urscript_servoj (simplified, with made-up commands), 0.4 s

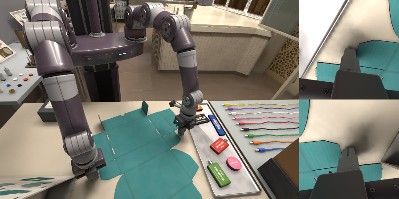R joints 3 75 13 61 0 32 -3, 543 -217 16, -1 0 -100, 0 -100 0, 0. L joints 2 77 6 66 0 30 -2, 545 203 19, 0 0 -100, 0 -100 0, 0. Torso joints 819. Base. Camera 819 -175 581, -65 42 -64, 50 86 6
right: servoj([0.0582, 1.3116, 0.2194, 1.0667, -0.0047, 0.5528, -0.0540])
right: rq_move(255)
left: servoj([0.0298, 1.3519, 0.1073, 1.1531, 0.0017, 0.5308, -0.0332])
left: rq_move(255)
set_torso([0.819])
set_base([0.000, 0.000, 0.0000])

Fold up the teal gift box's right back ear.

right: servoj([0.0586, 1.3346, 0.2161, 1.0475, -0.0041, 0.5507, -0.0553])
right: rq_move(241)
left: servoj([0.0299, 1.3738, 0.1058, 1.1331, 0.0023, 0.5287, -0.0335])
set_base([0.000, 0.000, 0.0003])
